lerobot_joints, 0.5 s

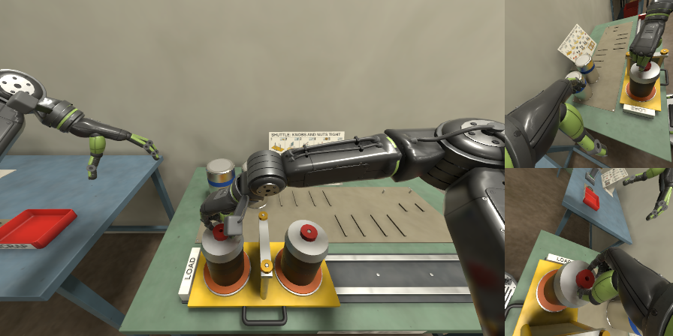R joints 111 21 -101 114 89 -45 27, 373 81 252, 2 0 -100, 33 94 0, 27, tips 17 18 125, 14 75 126, 6 45 69, -10 41 62, -21 40 55. L joints 85 59 -48 76 108 -100 -20, 480 333 370, -19 -15 -97, -64 77 1, 96, tips 15 24 116, 21 -118 116, 4 -119 118, -13 -119 114, -28 -116 94. Torso joints 400. Base. Head 0 34. Camera 112 2 621, 82 0 -57, 0 -100 0
{"right_j1.pos": 110.6, "right_j2.pos": 20.6, "right_j3.pos": -100.9, "right_j4.pos": 113.6, "right_j5.pos": 89.2, "right_j6.pos": -45.4, "right_j7.pos": 27.3, "right_grip.pos": 29, "right_thumb_x.pos": 17.1, "right_thumb_y.pos": 17.7, "right_thumb_z.pos": 124.9, "right_index_x.pos": 14.3, "right_index_y.pos": 75.1, "right_index_z.pos": 125.6, "right_middle_x.pos": 6.1, "right_middle_y.pos": 45.2, "right_middle_z.pos": 69.3, "right_ring_x.pos": -9.9, "right_ring_y.pos": 41.5, "right_ring_z.pos": 62.0, "right_little_x.pos": -21.1, "right_little_y.pos": 40.4, "right_little_z.pos": 55.3, "left_j1.pos": 85.4, "left_j2.pos": 58.6, "left_j3.pos": -48.5, "left_j4.pos": 76.2, "left_j5.pos": 108.3, "left_j6.pos": -99.5, "left_j7.pos": -20.4, "left_grip.pos": 100, "left_thumb_x.pos": 14.8, "left_thumb_y.pos": 24.2, "left_thumb_z.pos": 116.0, "left_index_x.pos": 21.3, "left_index_y.pos": -118.2, "left_index_z.pos": 116.4, "left_middle_x.pos": 3.7, "left_middle_y.pos": -118.8, "left_middle_z.pos": 117.7, "left_ring_x.pos": -12.7, "left_ring_y.pos": -118.9, "left_ring_z.pos": 114.4, "left_little_x.pos": -28.2, "left_little_y.pos": -115.7, "left_little_z.pos": 93.6, "t1.pos": 400.4, "forward.pos": 0.0, "left.pos": 0.0, "turn_left.pos": 0.0, "pan.pos": 0.1, "tilt.pos": 34.4}

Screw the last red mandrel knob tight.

{"right_j1.pos": 110.6, "right_j2.pos": 20.5, "right_j3.pos": -100.9, "right_j4.pos": 113.6, "right_j5.pos": 89.2, "right_j6.pos": -45.4, "right_j7.pos": 27.3, "right_grip.pos": 14, "right_thumb_x.pos": -3.3, "right_thumb_y.pos": 28.9, "right_thumb_z.pos": 124.3, "right_index_x.pos": 34.3, "right_index_y.pos": 63.6, "right_index_z.pos": 124.9, "right_middle_x.pos": 6.1, "right_middle_y.pos": 45.2, "right_middle_z.pos": 68.5, "right_ring_x.pos": -9.9, "right_ring_y.pos": 41.5, "right_ring_z.pos": 62.2, "right_little_x.pos": -20.8, "right_little_y.pos": 40.4, "right_little_z.pos": 55.3, "left_j1.pos": 85.4, "left_j2.pos": 58.5, "left_j3.pos": -48.5, "left_j4.pos": 76.1, "left_j5.pos": 108.2, "left_j6.pos": -99.5, "left_j7.pos": -20.4, "left_grip.pos": 100, "left_thumb_x.pos": 14.4, "left_thumb_y.pos": 23.6, "left_thumb_z.pos": 116.1, "left_index_x.pos": 21.4, "left_index_y.pos": -118.2, "left_index_z.pos": 116.4, "left_middle_x.pos": 4.1, "left_middle_y.pos": -119.6, "left_middle_z.pos": 117.1, "left_ring_x.pos": -12.7, "left_ring_y.pos": -118.9, "left_ring_z.pos": 114.4, "left_little_x.pos": -28.1, "left_little_y.pos": -115.8, "left_little_z.pos": 93.7, "t1.pos": 400.4, "forward.pos": 0.0, "left.pos": 0.1, "turn_left.pos": 0.0, "pan.pos": 0.2, "tilt.pos": 34.4}
